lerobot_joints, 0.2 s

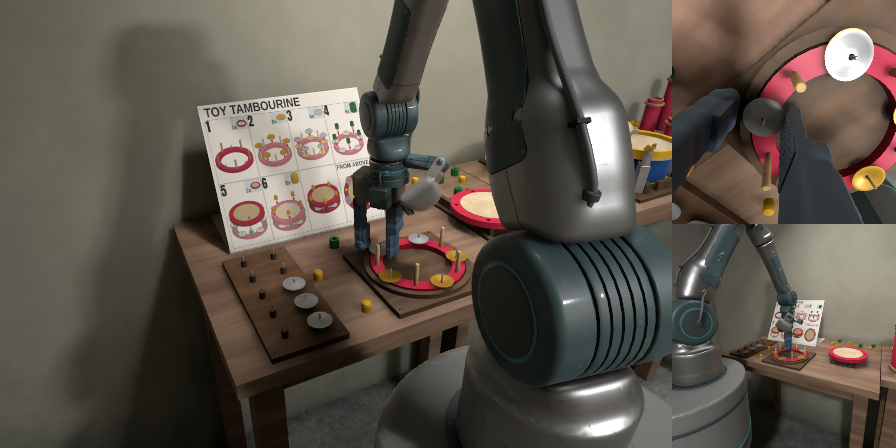R joints 1 27 122 -4 32 -134, 468 -15 33, -3 -3 -100, -69 -72 5, 41. Torso joints 45. Camera -230 273 491, 85 -23 -48, -27 -96 -1
{"j1.pos": 0.8, "j2.pos": 27.0, "j3.pos": 122.4, "j4.pos": -3.7, "j5.pos": 32.4, "j6.pos": -133.9, "grip.pos": 46, "t1.pos": 45.2}

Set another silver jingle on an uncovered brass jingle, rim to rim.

{"j1.pos": 0.9, "j2.pos": 26.7, "j3.pos": 122.3, "j4.pos": -3.7, "j5.pos": 32.8, "j6.pos": -134.0, "grip.pos": 46, "t1.pos": 45.2}
